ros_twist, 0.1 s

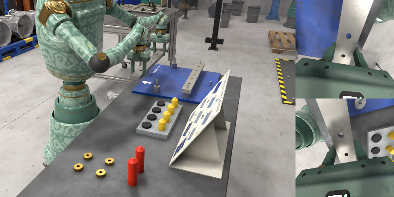R 419 -40 151, 0 0 -100, 100 0 0, 50. L 420 330 151, 0 -1 -100, -100 0 0, 50. Base. Camera 913 -1393 713, -28 85 -44, 95 32 3

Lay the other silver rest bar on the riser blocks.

right_twist: {linear: {x: 0.000, y: 0.000, z: 0.000}, angular: {x: 0.00, y: 0.00, z: 0.00}}
right_gripper: {position: 0.040}
left_twist: {linear: {x: 0.000, y: 0.000, z: 0.000}, angular: {x: 0.00, y: 0.00, z: 0.00}}
left_gripper: {position: 0.039}
cmd_vel: {linear: {x: 0.020, y: 0.223}, angular: {z: 0.00}}
